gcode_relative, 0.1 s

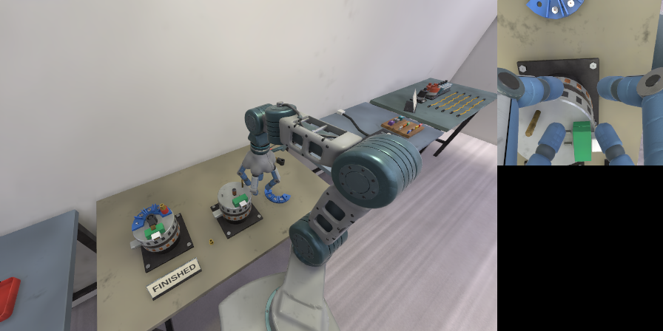R 433 -16 192, 0 0 -100, -85 53 1, 52, tips 0 -35 157, 36 0 157, 0 36 157, -35 0 158. Base. Camera 20 140 692, 70 -21 -68, -28 -96 0

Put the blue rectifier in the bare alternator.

G91 G1 X5.1 Y-20.4 Z-12.6 A0.0 B-0.3 C-0.9 S51.9
